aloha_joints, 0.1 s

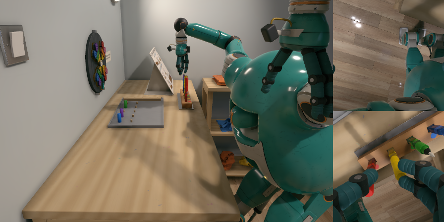R joints -57 69 102 115 -74 111 -50, 182 -568 196, -7 -6 -100, -65 -75 9, 23, tips 0 -21 146, 12 19 146, -12 20 147. L joints 169 106 -82 131 -35 115 -17, 242 285 310, 0 0 -100, 0 -100 0, 126, tips 0 75 145, 12 -74 147, -12 -74 147. Torso joints 363. Base. Camera 580 645 441, -23 -91 -35, -97 25 0
[2.954, 1.843, -1.428, 2.284, -0.606, 2.015, -0.302, 1.00, 0.000, 0.075, 0.145, 0.012, -0.074, 0.147, -0.012, -0.074, 0.147, -0.999, 1.209, 1.789, 2.006, -1.285, 1.938, -0.880, 0.19, 0.000, -0.021, 0.146, 0.012, 0.019, 0.146, -0.012, 0.020, 0.147, 0.363, 0.000, 0.000, 0.000]

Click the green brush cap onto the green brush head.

[2.954, 1.843, -1.428, 2.284, -0.606, 2.015, -0.301, 1.00, 0.000, 0.075, 0.145, 0.012, -0.074, 0.147, -0.012, -0.074, 0.147, -0.982, 1.338, 1.749, 1.937, -1.309, 1.900, -0.956, 0.19, 0.000, -0.021, 0.146, 0.012, 0.019, 0.146, -0.012, 0.020, 0.147, 0.363, 0.000, 0.000, 0.000]
